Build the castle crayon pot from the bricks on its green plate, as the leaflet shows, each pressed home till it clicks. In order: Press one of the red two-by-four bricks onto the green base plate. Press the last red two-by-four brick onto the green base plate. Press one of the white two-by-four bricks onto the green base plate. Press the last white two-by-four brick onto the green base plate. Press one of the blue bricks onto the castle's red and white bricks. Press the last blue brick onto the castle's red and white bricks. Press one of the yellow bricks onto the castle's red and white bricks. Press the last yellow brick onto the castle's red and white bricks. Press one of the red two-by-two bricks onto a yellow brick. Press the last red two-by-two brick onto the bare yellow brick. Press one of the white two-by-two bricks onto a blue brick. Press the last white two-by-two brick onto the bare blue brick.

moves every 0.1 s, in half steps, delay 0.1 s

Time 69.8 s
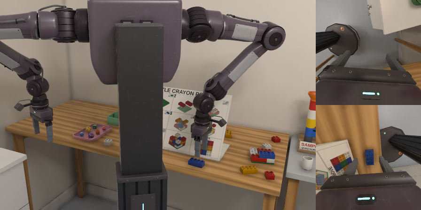C519 R544659548500600500448500414065e607540554 L382643549500600500430500572110e351529498

R488500503
hold
hold
hold
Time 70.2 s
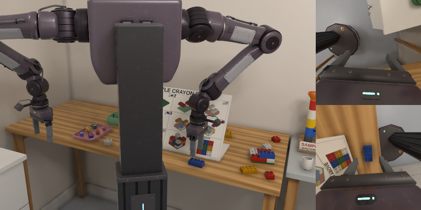C519 R543659548501600500448501415065e606541555 L383643549500600500430500572110e351529498

R501500497
hold
R502502496
hold
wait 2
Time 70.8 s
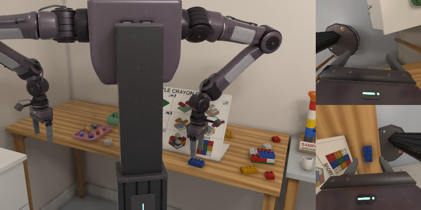C519 R543659548501600500448500414065e606541555 L382643549500600500430500572110e351529498

R502518499500502500482
R500536500
R500546500
R502546499
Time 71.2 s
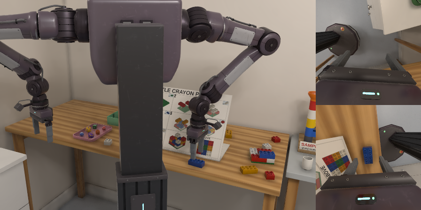C519 R543664548501600500447500415064e604546558 L382643549500600500430500572110e351529498

R502536499
R502524499501500502474
R501512497
R501504497
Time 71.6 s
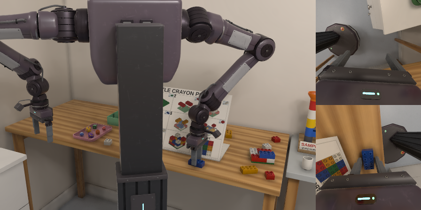C519 R543672548500600500447500415032e602550560 L382643549500600500430500572110e351529498

hold
hold
R502480499500496500500
R505458497500492500500
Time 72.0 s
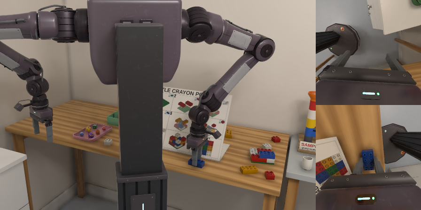C519 R543670548500600500449500414031e603548559 L382643549500600499430500572110e351529498

R527440491500488500500
R554434485500486500500
R579452477500488500500
R595478472500490500500
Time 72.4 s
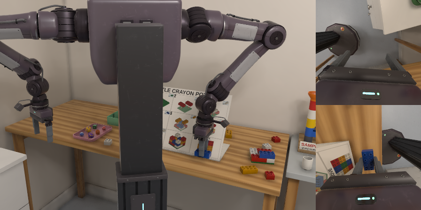C519 R554658545500600500457500410031e609532547 L382643549500600500430500572110e351529498

R603490474502490499500e510426434
R603492479502490499500e502436443
R603490493500490500500e497442455
R604490506500490500500e495450464
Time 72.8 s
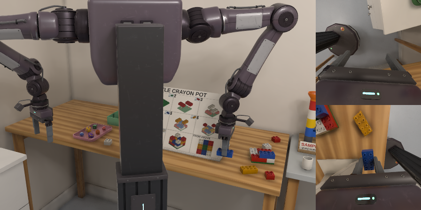C519 R577656541500600500464500407031e610517534 L383643549500600500430500572110e351529498

R600490527500490500500
R594490545500490500500
R583490562500490500500
R573492573500490500500
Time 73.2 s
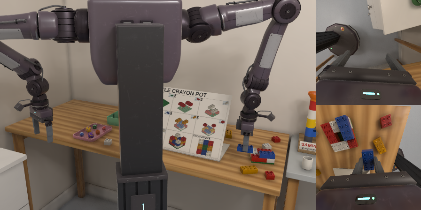C519 R598653551500600500472500404031e609512531 L383643549500600500430500572110e351529498

R569492578499492498500
R564494578501492497500
R554506568502490499500
R539518551500490500500
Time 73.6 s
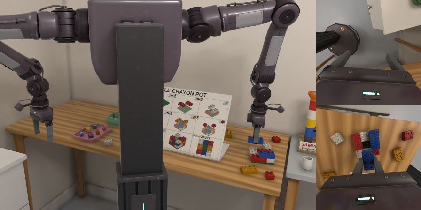C519 R612653568500600500479500402031e609516535 L383643549500600500430500572110e351529498

R522524526500492500500
R507522508502494499500
R502512499
hold
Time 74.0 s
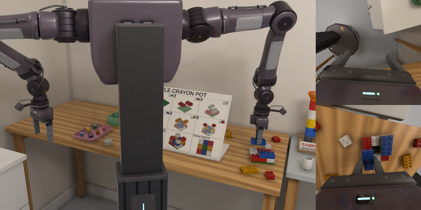C519 R615658572500600500483501401031e610520539 L383643549500600500430500572110e351529498

R498498497
hold
hold
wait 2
R499498498
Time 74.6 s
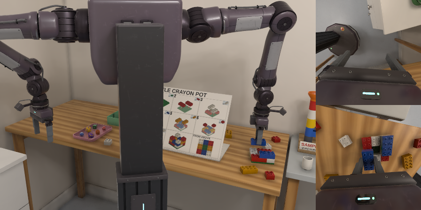C519 R615658571500600501483501401031e610520539 L383643549500600500430500572110e351529498

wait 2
R498512501
R498524501
R500526500
R499522498
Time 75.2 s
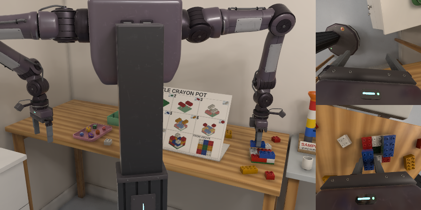C519 R615662572500600500483501401031e610523541 L383643549500600500430500572110e351529498

R499516498
R501510497
hold
hold
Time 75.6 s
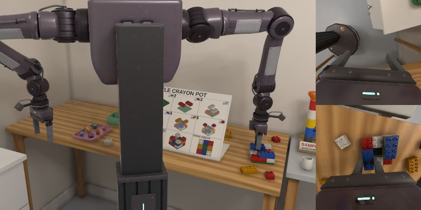C519 R615664572500600501483501401031e610525543 L383643549500600500430500572110e351529498

hold
R498498497
R498494497500498500500
R501496497
hold
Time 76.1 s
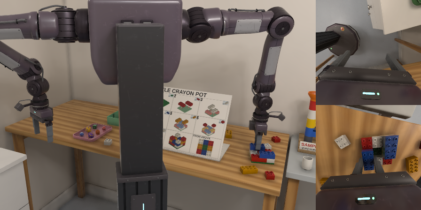C519 R615664572500600501484501401031e610524542 L383643549500600500430500572110e351529498

R498502497
R499504498
hold
hold
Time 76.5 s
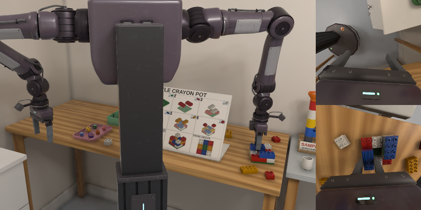C519 R615664571500600501484501401031e610525543 L383643549500600500430500572110e351529498

hold
R500498500
R501494502500502500500
hold
R499500498
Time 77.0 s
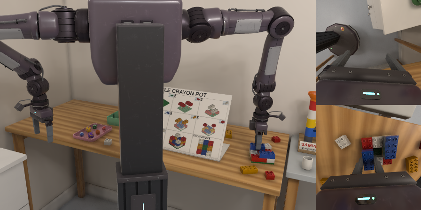C519 R615664572500600500483500402031e610524543 L383643549500600500430500572110e351529498

R499504498
R499504498
hold
hold
R499506498
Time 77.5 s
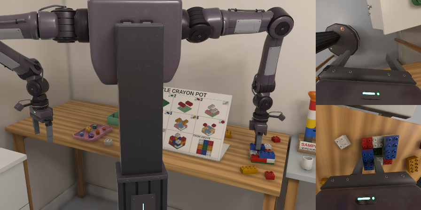C519 R615664572500600500483500401031e610525543 L383643549500600500430500572110e351529498

R499512498
R501516497
R501520497
hold
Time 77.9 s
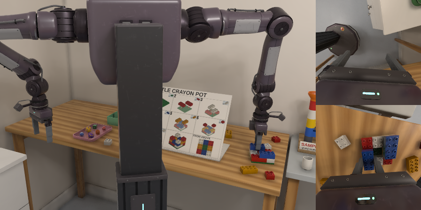C519 R615664572500600500483500402031e610525543 L382643549500600500430500572110e351529499

hold
R499508498
R499496498
R501492497500498500500
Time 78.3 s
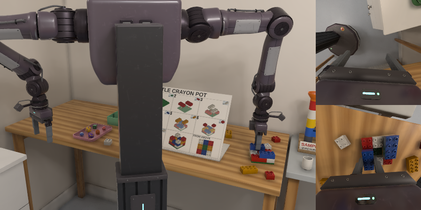C519 R615664572500600500483500401031e610525543 L383643549500600499430500572110e351529498

R500494496
R496498498
R496502498
R499504498
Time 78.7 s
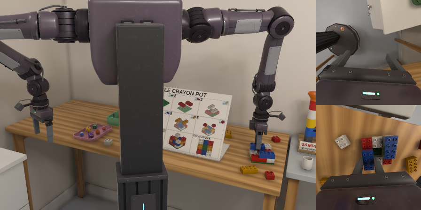C519 R615664572500600500484500401031e610525543 L383643549500600500430500572110e351529498

R502504499
hold
hold
R501496497
R502492496
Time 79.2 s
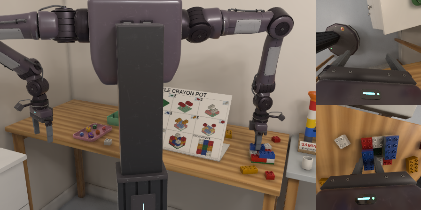C519 R615664572500600500484500401031e610525543 L383643549500600500430500572110e351529498

R502496499
hold
R499502498
R499504498
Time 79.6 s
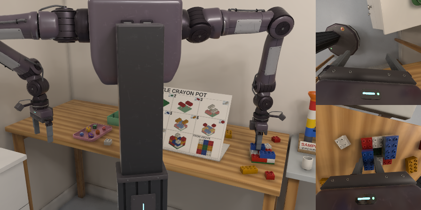C519 R615664572500600500484500401031e610525543 L383643549500600500430500572110e351529498

hold
hold
R499504498
R499510498
R499514498
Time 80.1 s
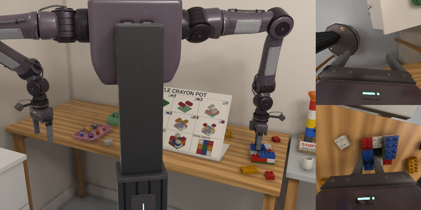C519 R615665572500600500483500401031e610525543 L383643549500600500430500572110e351529498

R499518498
hold
hold
hold
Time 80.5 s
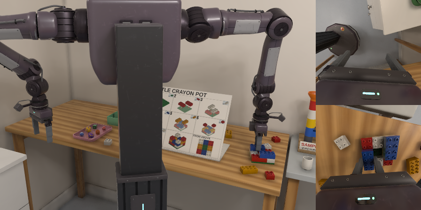C519 R615665572500600500483500401031e610526544 L382643549500600500430500572110e351529499

hold
R499506498500500500510
R499500498500500500512
R499498498
hold
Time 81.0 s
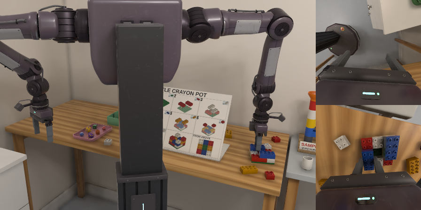C519 R615665572500600500483500401031e610526543 L383643549500600500430500572110e351529498

hold
R498496497
R499478498
R499458494500498500522
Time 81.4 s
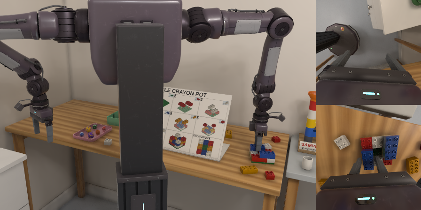C519 R615662572501600500484500401049e610524542 L383643549500600500430500572110e351529498

R488448472500494500500e500456453
R476452447501490502500
R467476424501486502500
R461502407500482500500
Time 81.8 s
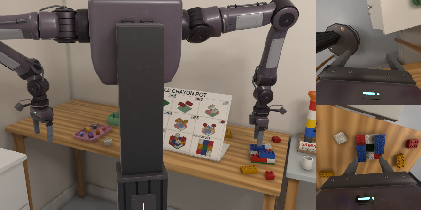C519 R611655561500600500491500400065e609515533 L383643549500600500430500572110e351529498

R458514404500480500500
R459516406500480500500
R465512416500482500500
R470510429500486500500
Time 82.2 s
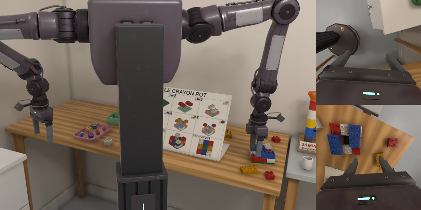C519 R602658541500600500506500400065e609513534 L383643549500600500430500572110e351529498

R478508450500490500500
R486504469500494500500
R494500485
hold
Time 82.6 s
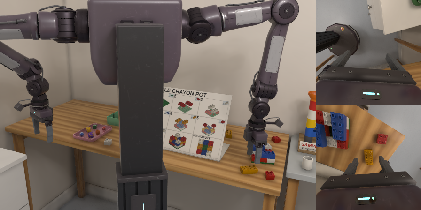C519 R598659534500600500511500401065e609514535 L383643549500600500430500572110e351529498

hold
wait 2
R500520500500500500482
R500540500
R500548500
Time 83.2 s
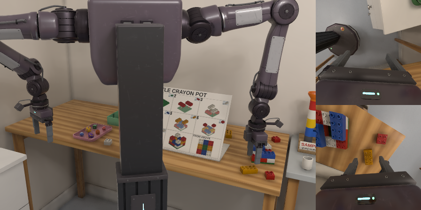C519 R598663534500600500511500401065e610519538 L383643549500600500430500572110e351529498

R502548499
R501538497
R500524496500500500465
R498512497
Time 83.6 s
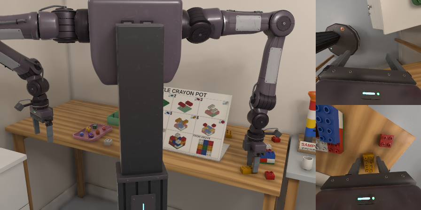C519 R599671534500600500511500401040e610528543 L383643549500600500430500572110e351529498

R499504498
hold
hold
R500482500500494500500
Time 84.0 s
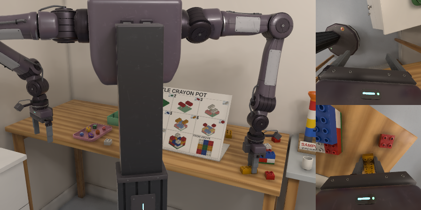C519 R599672534500600500511500401031e610528543 L382643549500600500430500572110e351529498

R501458502500486500500e500456484
R506440515500476500500
R509434527500466500500
R510450533501454502500
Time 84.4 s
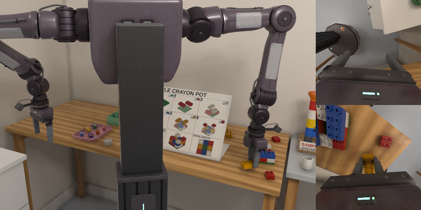C519 R600662536500600500525500403031e609515538 L383643549500600499430500572110e351529499

R513472534501446502500
R516482544500442500500
R519486552500440500500
R521486552500440500500
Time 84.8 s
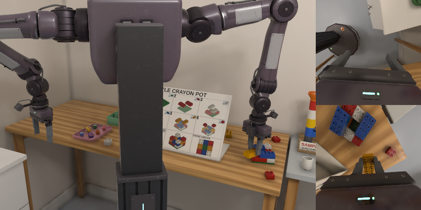C519 R603655547500600500567500426031e609511537 L383643549500600500430500572110e351529499

R520486553500440500500
R518486550502440499500
R517490545502442499500
R515504538500452500500
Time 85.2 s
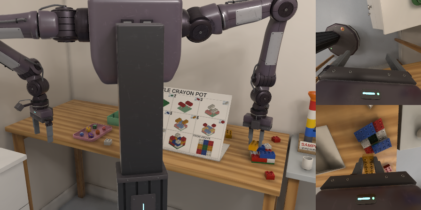C519 R607653558500600500591500459031e608510538 L383643549500600500430500572110e351529499

R509516527500464500500
R506522515500478500500
R503522505500488500500
R500512500
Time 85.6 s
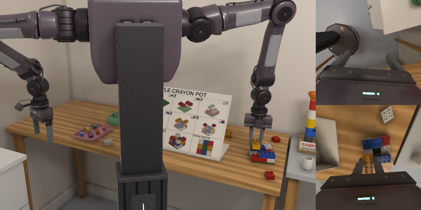C519 R609657563500600500598500482031e609515541 L383643549500600500430500572110e351529499

hold
hold
R498510501
R500522504500498500500
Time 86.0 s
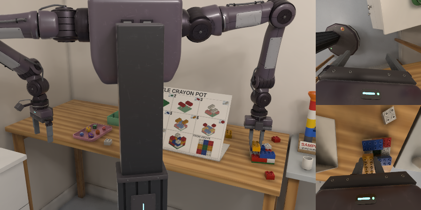C519 R609658563500600500598500483031e609516542 L383643549500600500430500572110e351529499

R502524503
R504520502
R502516499
R501512497
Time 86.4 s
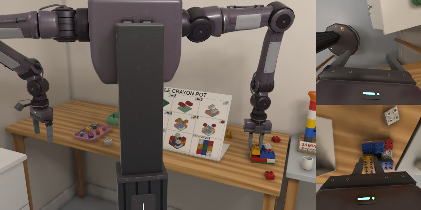C519 R610663564500600500599500484031e609521544 L383643549500600500430500572110e351529499

R499508498
R499506498
R499504498
hold
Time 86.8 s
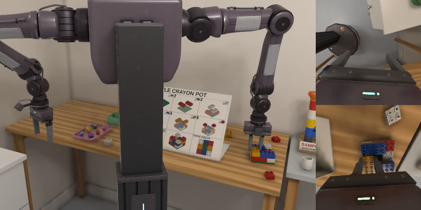C519 R610665564500600500599500484031e610522544 L383643549500600500430500572110e351529499

hold
R499500498500500500510
hold
R499498498
hold
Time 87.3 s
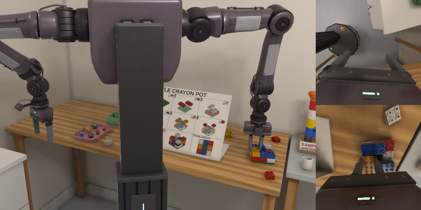C519 R610665564500600500599500484033e610522544 L383643549500600500430500572110e351529499

hold
R501496497
R501478497
R498462497501500502485
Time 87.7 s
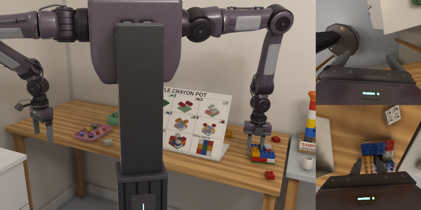C519 R610663564500600499599500484041e609520543 L383643549500600500430500572110e351529499

R496472486
R495492475
R498500480
hold
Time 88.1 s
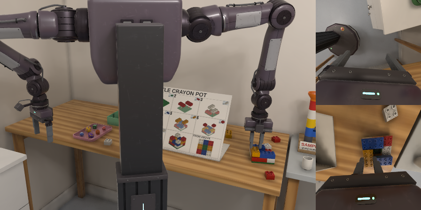C519 R609659561499600500599501484026e609517542 L383643549500600500430500572110e351529499

hold
R499500498500500500488
hold
hold
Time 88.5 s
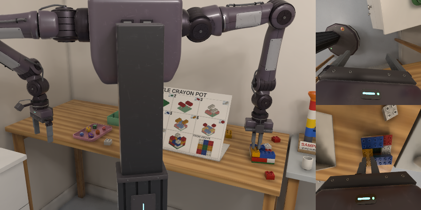C519 R609660561499600500599501484014e609517542 L383643549500600500430500572110e351529499

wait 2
R499504498
R499510498
R499512498
R500512500
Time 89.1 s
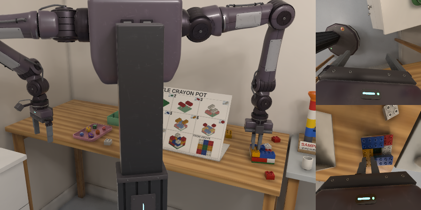C519 R609661561499600500599501484014e609518542 L383643549500600500430500572110e351529499

R500518500
R500522500
R500522500500500500500
hold
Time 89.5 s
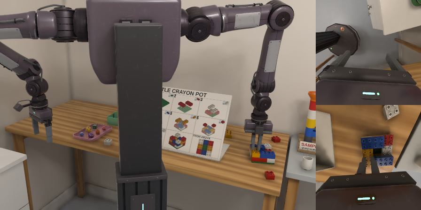C519 R609661561500600500599500484014e609519543 L382643549500600500430500572110e351529499

hold
R500504500
R500490500
R502470499
R503454501500500500540e496462474
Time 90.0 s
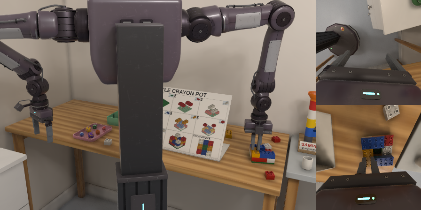C519 R609660561499600500599500484014e609516542 L383643550500600499430500572110e351529499

R508446518500500500540e495464473
R516448544500502500540e495470484
R531472568500502500540
R538502584500502500535
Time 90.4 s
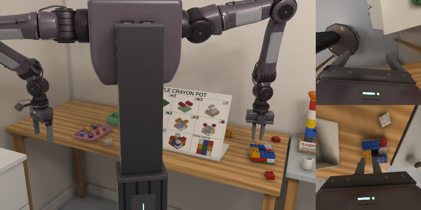C519 R614649570500600500599500483043e609511539 L382643549500600500430500572110e351529498

R534516594
R525516594500502500500
R502514594500504500500
R479514591
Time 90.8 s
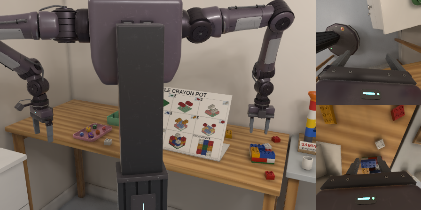C519 R619652589499600500598501481064e609524546 L383643550500600500430500572110e351529498

R458516587502502499500
R445514581502504499500
R437514574
R433514567499502498500
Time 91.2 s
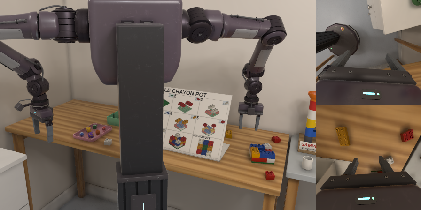C519 R609656608499600500598501479064e607537554 L383643549500600500430500572110e351529498

R436510556
R445508544502502499500
R461506528
R477502516
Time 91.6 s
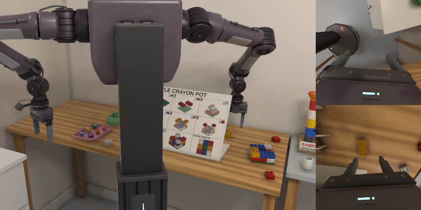C519 R596659620500600500597500477064e603545561 L383643549500600500430500572110e351529498

R490500506
hold
hold
R499516498500500500482
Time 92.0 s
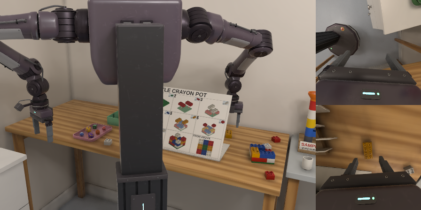C519 R594659622500600500597500477064e602546562 L383643549500600500430500572110e351529498

R500536500
R500546500
R500548500e482524520
R501538497
